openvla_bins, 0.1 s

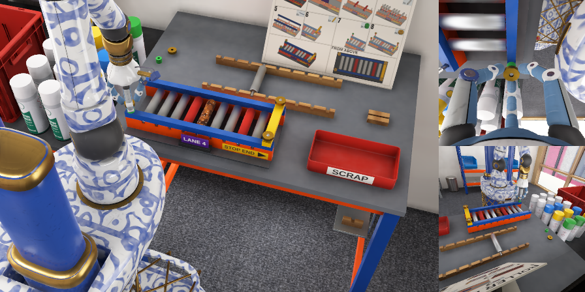R -249 -123 1404, 0 66 75, -74 51 -45, 30, tips 0 -24 146, 20 10 146, -20 11 147. Base. Camera 1077, -1 -66 -75

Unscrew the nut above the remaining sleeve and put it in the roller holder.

128 128 128 128 158 161 64 128 127 128 129 128 128 127 129 128 128 128 128
